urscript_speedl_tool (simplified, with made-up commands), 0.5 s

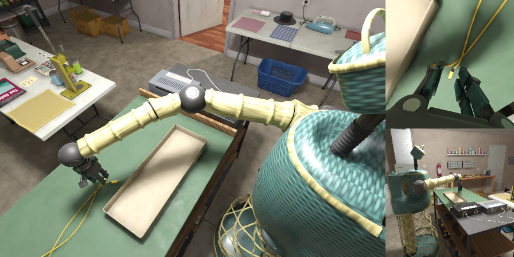R -419 844 399, 3 99 9, -98 1 18, 34. Base. Camera 919, 0 78 63, 100 0 0

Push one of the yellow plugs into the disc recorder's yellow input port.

speedl(in_tool([0.009, 0.006, 0.016, 0.00, -0.03, -0.08]), a=5)
rq_move(177)
set_base([0.000, 0.000, 0.000])
